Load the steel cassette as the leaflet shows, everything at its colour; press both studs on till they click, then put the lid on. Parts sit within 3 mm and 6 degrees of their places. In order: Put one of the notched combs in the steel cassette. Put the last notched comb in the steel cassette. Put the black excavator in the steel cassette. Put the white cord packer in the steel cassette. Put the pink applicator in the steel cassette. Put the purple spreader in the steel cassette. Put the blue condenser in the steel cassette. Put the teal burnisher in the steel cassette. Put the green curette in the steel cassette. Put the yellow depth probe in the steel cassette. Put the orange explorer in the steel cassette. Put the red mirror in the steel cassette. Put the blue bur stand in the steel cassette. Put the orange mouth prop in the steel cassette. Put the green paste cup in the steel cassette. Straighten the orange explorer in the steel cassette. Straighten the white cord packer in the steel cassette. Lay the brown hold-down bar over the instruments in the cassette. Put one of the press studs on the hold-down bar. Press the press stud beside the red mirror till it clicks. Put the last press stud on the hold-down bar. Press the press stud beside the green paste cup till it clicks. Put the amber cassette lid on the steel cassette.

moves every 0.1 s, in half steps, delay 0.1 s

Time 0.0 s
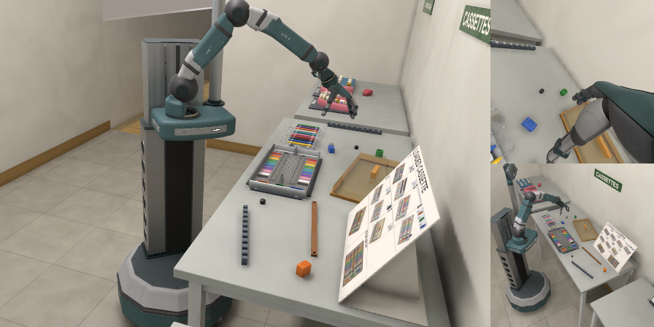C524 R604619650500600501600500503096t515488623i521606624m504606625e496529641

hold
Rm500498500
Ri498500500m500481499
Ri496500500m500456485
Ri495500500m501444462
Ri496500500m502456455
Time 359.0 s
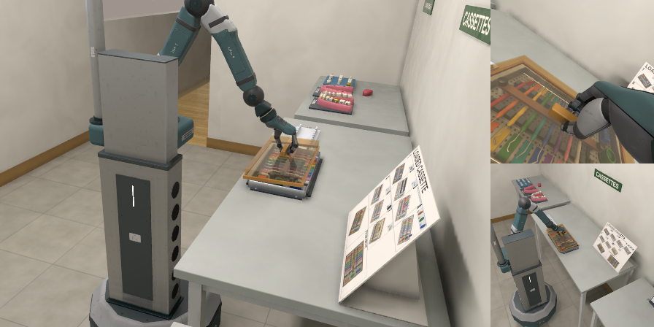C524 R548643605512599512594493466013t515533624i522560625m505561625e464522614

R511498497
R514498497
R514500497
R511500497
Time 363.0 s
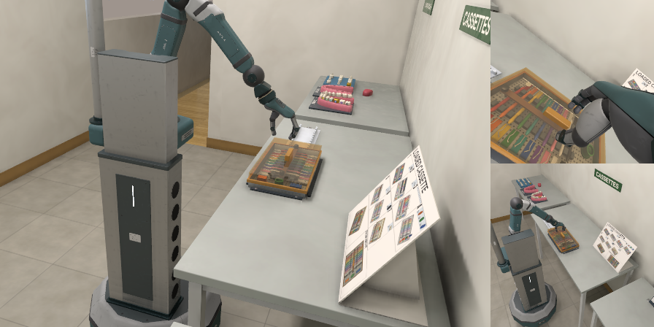C524 R543626603505599510594498467049t515515624i521579625m504579625e447517616

hold
hold
hold
hold
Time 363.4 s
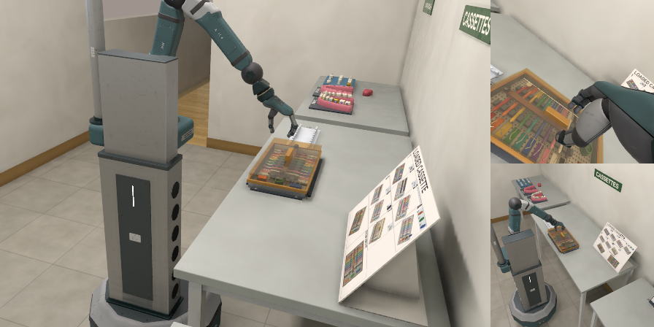C524 R542625603505599510594499467050t515514624i521579625m504579625e445516617

hold
hold
hold
hold
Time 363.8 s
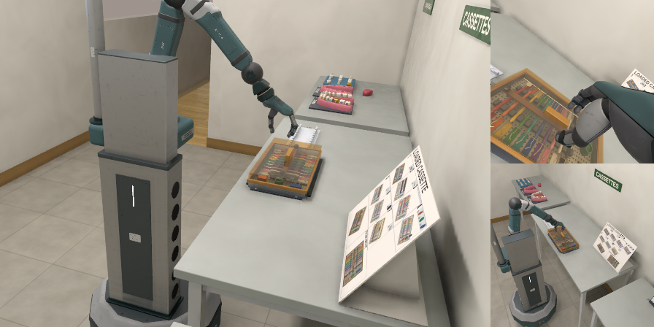C524 R542625603505599510594499467050t515514624i521579625m504579625e445516617

hold
hold
hold
hold
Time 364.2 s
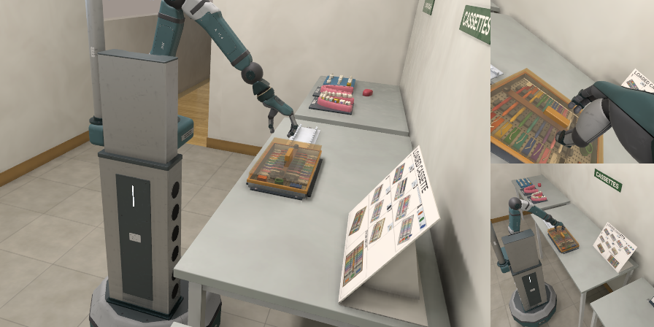C524 R542625603505599510594499467050t515514624i521579625m504579625e445516617

done
